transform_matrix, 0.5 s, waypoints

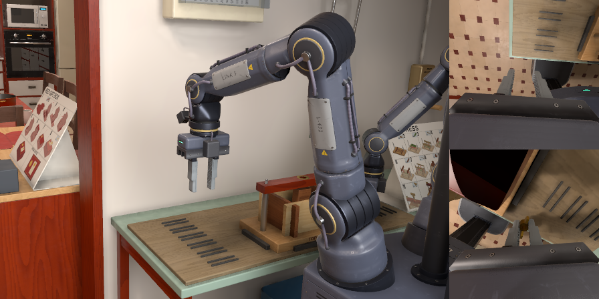R 334 -197 861, 0 0 -100, 59 -80 0, 16. L 334 376 1034, 0 0 -100, -1 -100 0, 37. Base. Camera -591 919 1402, 81 -53 -25, -53 -84 5
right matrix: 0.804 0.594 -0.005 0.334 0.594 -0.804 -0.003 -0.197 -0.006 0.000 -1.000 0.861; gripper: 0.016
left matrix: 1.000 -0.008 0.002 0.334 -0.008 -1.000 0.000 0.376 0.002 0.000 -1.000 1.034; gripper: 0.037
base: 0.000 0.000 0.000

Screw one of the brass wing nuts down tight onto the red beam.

right matrix: 0.804 0.595 -0.006 0.353 0.595 -0.804 -0.002 -0.181 -0.006 -0.002 -1.000 0.987; gripper: 0.000
left matrix: 1.000 -0.009 0.003 0.334 -0.009 -1.000 0.000 0.376 0.003 0.000 -1.000 1.034
